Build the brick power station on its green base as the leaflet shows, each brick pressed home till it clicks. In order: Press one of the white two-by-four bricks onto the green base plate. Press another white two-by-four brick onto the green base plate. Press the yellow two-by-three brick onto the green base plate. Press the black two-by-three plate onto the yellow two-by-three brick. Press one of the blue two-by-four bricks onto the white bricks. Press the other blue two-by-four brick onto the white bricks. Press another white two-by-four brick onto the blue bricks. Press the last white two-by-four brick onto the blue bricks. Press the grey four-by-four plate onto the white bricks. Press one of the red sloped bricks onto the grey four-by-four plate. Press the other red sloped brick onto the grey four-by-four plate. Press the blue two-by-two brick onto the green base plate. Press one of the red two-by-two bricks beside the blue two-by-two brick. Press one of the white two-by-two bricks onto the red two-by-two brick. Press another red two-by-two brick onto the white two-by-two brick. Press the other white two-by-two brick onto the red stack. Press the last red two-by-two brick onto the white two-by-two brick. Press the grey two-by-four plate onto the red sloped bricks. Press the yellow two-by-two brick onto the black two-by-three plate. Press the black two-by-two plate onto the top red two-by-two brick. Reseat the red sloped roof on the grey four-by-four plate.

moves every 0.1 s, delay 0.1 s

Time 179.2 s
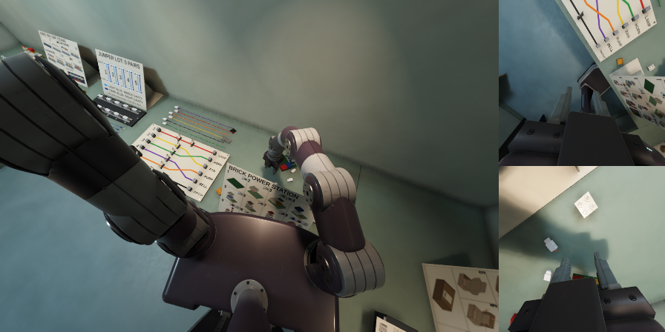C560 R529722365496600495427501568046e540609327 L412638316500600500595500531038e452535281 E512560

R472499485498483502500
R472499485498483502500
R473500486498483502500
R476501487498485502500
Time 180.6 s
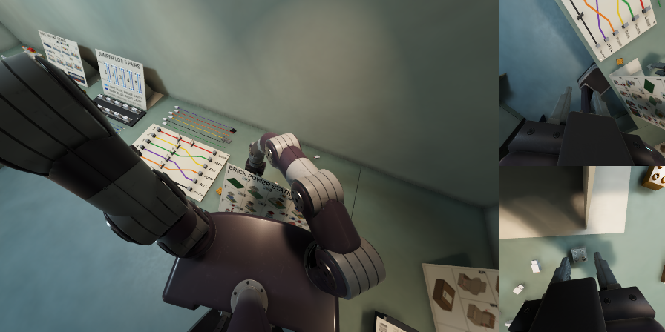C560 R510724355496599488406500533046e528611323 L412638316500600500595500531038e452535281 E512560

R504519499500502500500
R502516499
R501512499
R501507499
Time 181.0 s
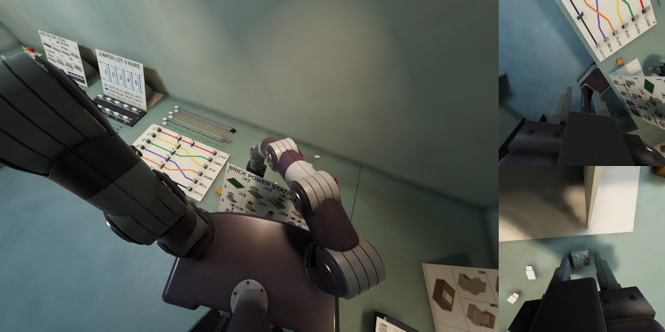C560 R511731355496599488407500536046e528618323 L412638316500600500595500531038e452535281 E512560

hold
hold
hold
R501499499500500500460
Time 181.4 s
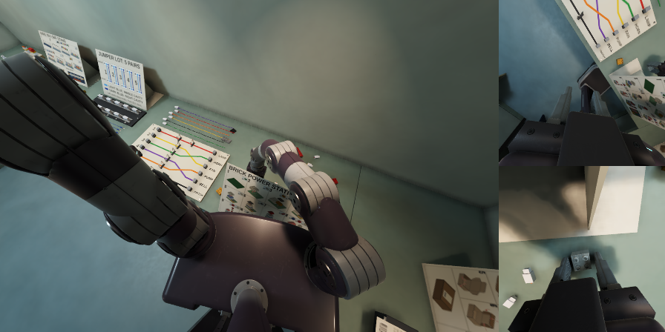C560 R511733355496599488407500536046e529620323 L412638316500600500595500531038e452535281 E512560

R501499499500500500460
R500499499500500500460
R500499499500500500490
R502494500500501500490
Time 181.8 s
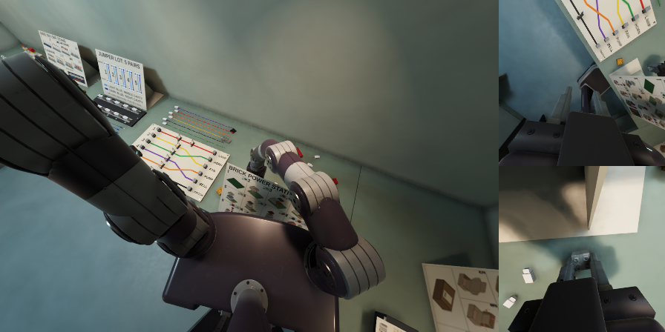C560 R511733355496599488407500536030e529620323 L412638316500600500595500531038e452535281 E512560

R505485501500502500490
R511480504500506500500
R521481509500512500500
R529484513500517500500
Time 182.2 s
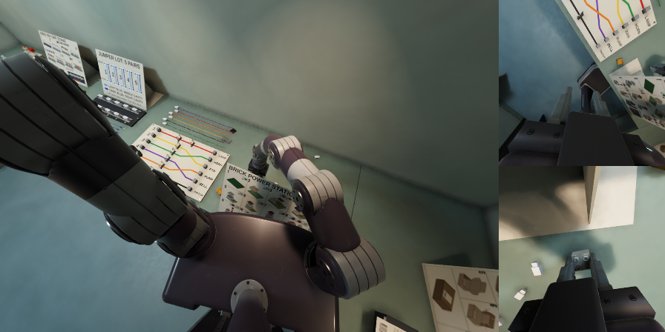C560 R516726358495599489411500545030e533613325 L412638316500600500595500531038e452535281 E512560

R532488515500518500500
R533492515500518500500
R532494516500519500500
R532496516500519499500
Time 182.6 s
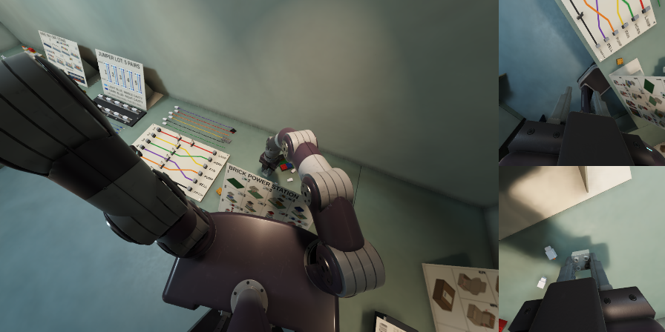C560 R530722365491599491427500569030e543611327 L412638316500600500595500531038e452535281 E512560

R532497515500519499500
R533498515501519500500
R533499515501518500500
R530500514500517500500
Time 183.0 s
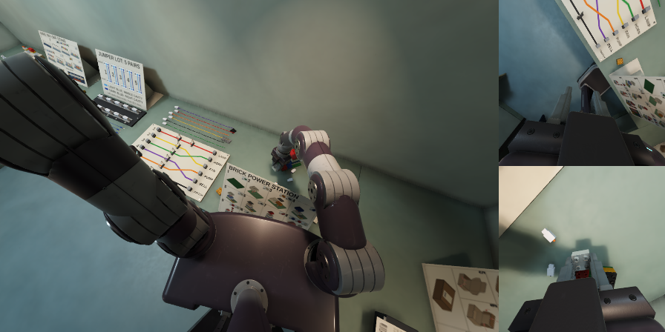C560 R544722372489599493450500586030e553614329 L412638316500600500595500531038e452535281 E512560

R526501513501515499500
R520504508501511499500
R511507504500506500500
R504506501500502500500
